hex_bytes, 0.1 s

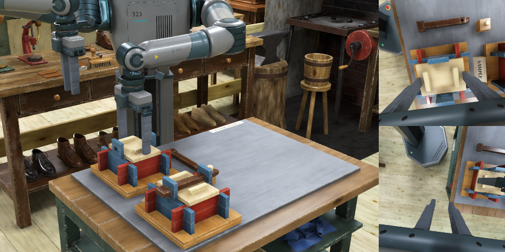R -355 490 1469, 0 100 0, 62 0 -78, 36. L -156 618 1353, 0 100 0, 62 0 -78, 114. Base. Camera 740, 0 38 92, 100 -1 0

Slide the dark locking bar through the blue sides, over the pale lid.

80380680280280180EB7680A8087868008008001B4800800800
